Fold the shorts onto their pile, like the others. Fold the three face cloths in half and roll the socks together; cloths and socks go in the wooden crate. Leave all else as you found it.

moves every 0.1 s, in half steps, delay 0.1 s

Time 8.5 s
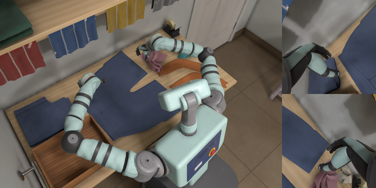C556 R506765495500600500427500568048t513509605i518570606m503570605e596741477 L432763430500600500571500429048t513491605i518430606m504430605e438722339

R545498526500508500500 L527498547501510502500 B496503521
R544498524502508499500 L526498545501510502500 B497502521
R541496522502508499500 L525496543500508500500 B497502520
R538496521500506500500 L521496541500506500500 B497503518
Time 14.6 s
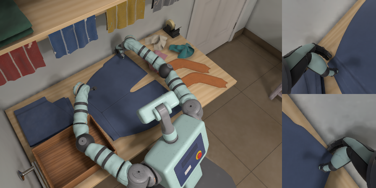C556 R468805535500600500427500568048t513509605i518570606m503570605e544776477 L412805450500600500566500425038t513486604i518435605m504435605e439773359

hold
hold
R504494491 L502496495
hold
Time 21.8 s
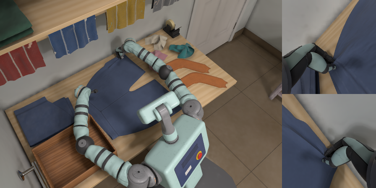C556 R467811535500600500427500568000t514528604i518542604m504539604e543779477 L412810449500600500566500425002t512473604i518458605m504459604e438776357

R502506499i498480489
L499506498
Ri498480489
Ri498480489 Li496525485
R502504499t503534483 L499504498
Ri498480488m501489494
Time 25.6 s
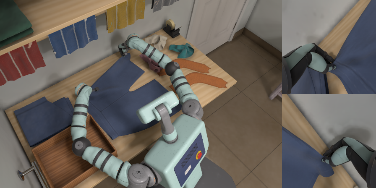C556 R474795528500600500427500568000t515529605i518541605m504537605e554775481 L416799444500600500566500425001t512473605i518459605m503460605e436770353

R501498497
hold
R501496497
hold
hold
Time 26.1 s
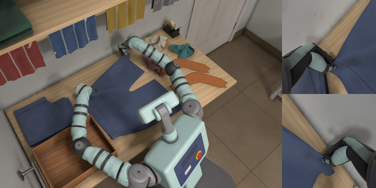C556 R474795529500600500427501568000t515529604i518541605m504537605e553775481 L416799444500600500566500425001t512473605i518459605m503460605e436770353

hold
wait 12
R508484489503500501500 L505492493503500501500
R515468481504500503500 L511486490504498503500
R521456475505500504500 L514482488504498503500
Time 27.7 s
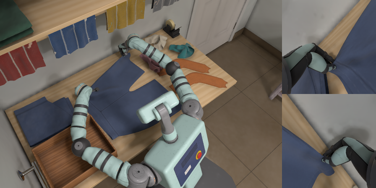C556 R474794527500600501427499568000t515529604i518541605m504537605e554775481 L416799444500600501566501425001t512473605i518459605m503460605e435770352

R524452472505502504500 L513480486505496504500
R523450470503502505500 L512480485505496504500
R524446467503500505500 L515480485505496504500
R525444469505502504500 L515478485505496506500
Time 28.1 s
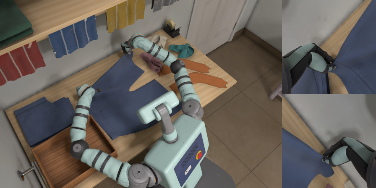C556 R479784522496600504428494569000t514529604i518541605m504537605e561773483 L419795442496600504568506427001t512473605i518458605m503460605e434769349

R525444469505502506500 L515476485505498506500
R525448469505500504500 L515478485505498504500t505463481
R523452470505500504500 L513480486505496504500
R519458476503502505500 L512482489504496503500
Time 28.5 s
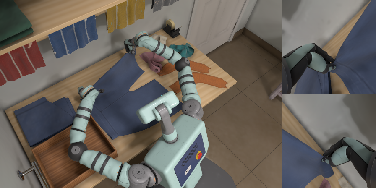C556 R484773516492599509429488569000t514529604i518541605m504537605e568768484 L422791439492599508569512429001t512473604i518458605m503460605e433767346

R515464481502502504500 L509486491504498503500
R507478487 L505492493
R503490494
hold
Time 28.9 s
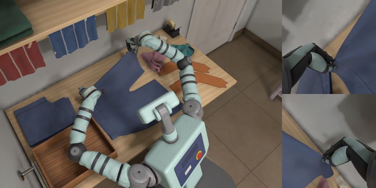C556 R487767513490599510430486570000t514529604i518541605m504537605e570766484 L424789438490599510570514430001t512473604i518458605m503460605e432766345

hold
B499500500
B492501500
B480503500
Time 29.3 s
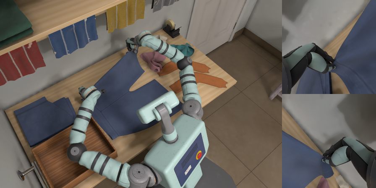C556 R487767513490599510430486570000t514529604i518541605m504537605e571766483 L424789438490599510570514430001t512473604i518458605m503460605e432766345

B466505500
B455507501
B447508501
B443508500
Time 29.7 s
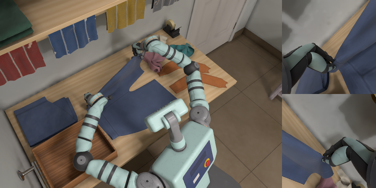C556 R498767500490599510429486569000t514529604i518541605m504537605e580765473 L435789425490599510570514430001t512473604i518458605m503460605e442766334

B443508500
B447508501
B455507501
B465505500
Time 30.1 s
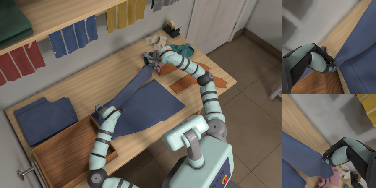C556 R515767481490599510429486569000t514529604i518541605m504537605e597766455 L452789407490599510570514430001t512473604i518458605m503460605e459766316

B478503500
hold
hold
L496500502
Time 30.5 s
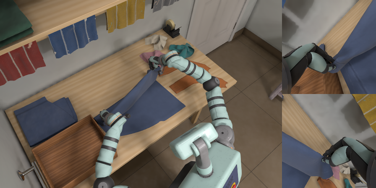C556 R520767476490599510429486569000t514529604i518541605m504537605e603766447 L457789401490599510570514430001t512473604i518458605m503460605e466766308

hold
hold
hold
hold
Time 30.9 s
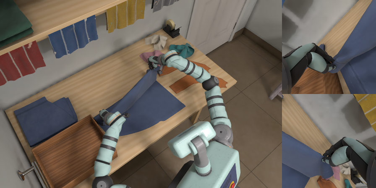C556 R520767476490599510429486569000t514529604i518541605m504537605e604765447 L457789401490599510570514430001t512473604i518458605m503460605e466766308

hold
hold
hold
hold
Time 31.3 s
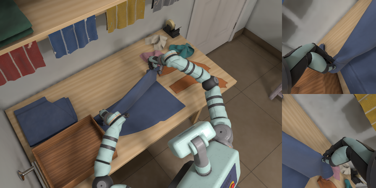C556 R519767476490599510429486569000t514529604i518541605m504537605e604766447 L457789401490599510570514430001t512473604i518458605m503460605e466766308

hold
hold
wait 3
R501498497 L501498497
L501500497
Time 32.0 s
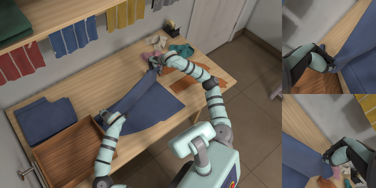C556 R520767476490599510429486569000t514529604i518541605m504537605e604766447 L457789401490599510570514430001t512473604i518458605m503460605e466766308

R501498497e496498497 Le504500503
R501498497e500492496 L501498497e507494501
Re501488493 Le511490499
Re501486493 Le513490500
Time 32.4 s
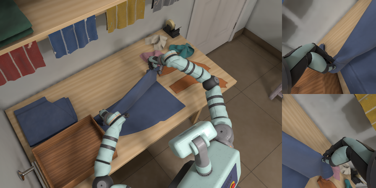C556 R519767476490599510429486569000t514529604i518541605m504537605e605764447 L457789401490599510570514430001t512473604i518458605m503460605e467765308

R500500496e503482492 L501500497e515486499
Re502480490 Le515484499
Re503478489 Le517480498
Re502476487 Le520480499
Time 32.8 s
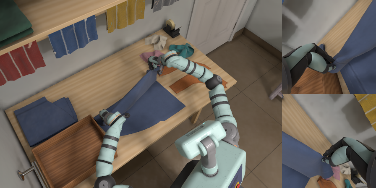C556 R520768476490599510429486569000t514529604i518541605m504537605e607760445 L457789401490599510570514430001t512473604i518458605m503460605e469761306

Re502476486 Le522478500
Re502474486 Le522476500
R501498497e500474487 Le523478501
Re499476485 Le523478501
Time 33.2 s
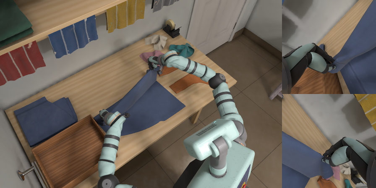C556 R520767476490599510429486569000t514529604i518541605m504537605e609753442 L457789401490599510570514430001t512473604i518458605m503460605e474755305

Re499474485 Le524476503
R501496497e497476486 Le522476504
R503494496e497480486 L500496496e521480505
Re496482488 Le521484505
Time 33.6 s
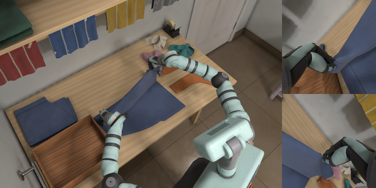C556 R520767476490599510429486569000t514529604i518541605m504537605e611747439 L457790401490599510570514430001t512473604i518458605m503460605e479749305

Re494484489 L500494496e518484504
Re494488492 Le514488506
R501494497e495490494 L501494497e512492505
R501492497e493494495 L501494497e509496504
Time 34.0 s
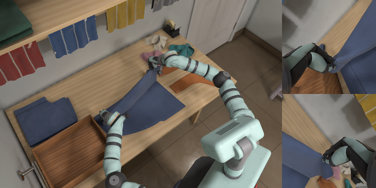C556 R520767476490599510429486569000t514529604i518541605m504537605e611743437 L457789401490599510570514430001t512473604i518458605m503460605e482745305

Re494496497
hold
hold
hold
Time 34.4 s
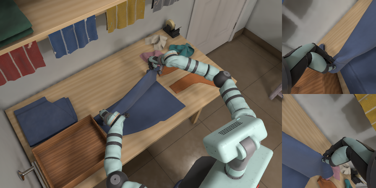C556 R520767476490599510429486569000t514529604i518541605m504537605e611742436 L457789401490599510570514430001t512473604i518458605m503460605e483744306

R513498486505500504500 L502496495505500504500
R523506475509502509500 L504498491509500509500
R529510469513504511500 L509498491511500512500
R533512465514504513500 L509498491514498513500
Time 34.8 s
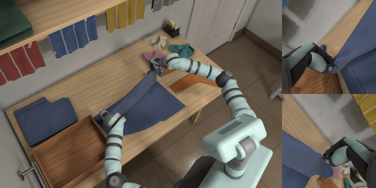C556 R522769474487598513430481569000t514529604i518541605m504537605e616743437 L457790401487598513570518431001t512473604i518458605m503460605e482745304

R534516462515502515500 L506502490515498515500i496525485
R535518459515502515500 L506506490515500517500
R538522456517504516500 L506504490515500517500
R539526455517504516500 L508504489518498518500
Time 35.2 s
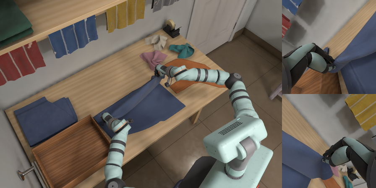C556 R529773466477594525435466568000t514529604i518541605m504537605e629747437 L458791400476594523567534434001t512473604i518458605m503459606e481749299

R540528456518504518500 L508508489519498519500
R539532457518504518500 L508508489519500519500
R539534457520504517500 L508510489519500519500m502513492e504532487
R536536456521504518500 L508510489519500519500
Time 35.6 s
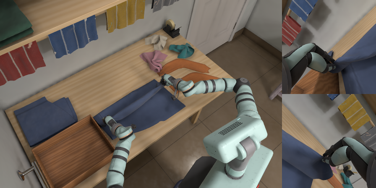C556 R537780457466586539443448564000t514529604i518541605m504537605e640754434 L459793399463586536562551441001t512473604i518458605m503459606e481757295

R535536459521504518500e530548475 L509510491517500520500
R534536462520504517500 L507510492517500520500
R531538464519502515500 L506512490518500518500
R530536466519502515500 L506514490517500516500
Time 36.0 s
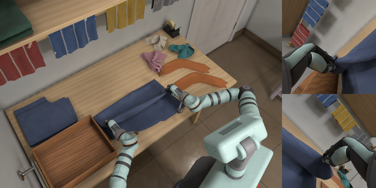C556 R545788449457573552453432556000t514529604i518541605m504537605e648765428 L460795397451574547553568449001t512473604i518458605m503459606e483764292

R527534470516502514500 L507512492515500517500
R522532473515502512500 L507510492515500515500
R519528476514502510500 L503508494511500512500
R517524480512502510500e504524482 L503506494510500511500
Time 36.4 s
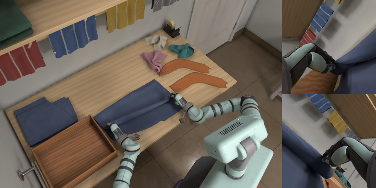C556 R550796443450561561461421548000t514529604i518541605m504537605e653775421 L461798396443561555544579458001t512472604i518458605m503459606e486772290

R510514488507502505500 L503502496
hold
L501496497501500502500
hold
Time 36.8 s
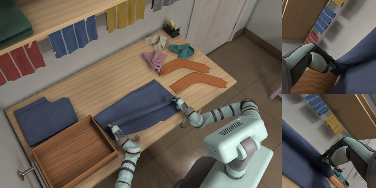C556 R552800440449556565466417544000t515529604i518541605m504537605e654778418 L462800396441556557541583461001t512472604i518458605m503459606e488774290

hold
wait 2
L498496496
R502494499
L499496498
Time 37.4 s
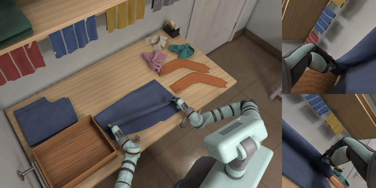C556 R552800441449556565465417544000t515529604i518541605m504537605e654778418 L462800396440556558540583461001t512472604i518458605m503459606e488774290

hold
hold
R507500492504500503500 L503500494
R515502485508500507500 L508504489500498500500
